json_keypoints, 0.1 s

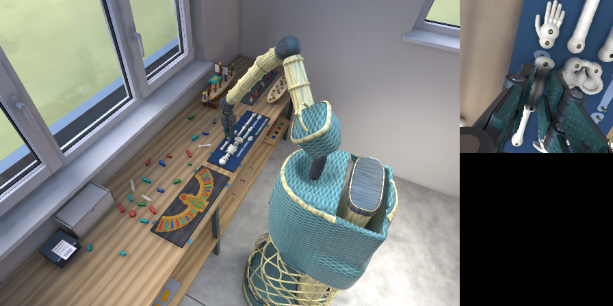R 606 -444 49, -9 1 -100, -99 9 9, 16. Base. Camera 63 809 1348, 27 -63 -73, -91 -41 1
{"arm": {"points": [616.0, -445.9, 169.0, 623.8, -446.2, 47.9, 587.6, -442.8, 51.0]}, "base": [0.0, 0.0, 0.000]}

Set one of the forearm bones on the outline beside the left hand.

{"arm": {"points": [616.1, -446.4, 158.5, 622.5, -446.5, 37.5, 589.4, -443.5, 40.3]}, "base": [0.1, 0.0, 0.000]}
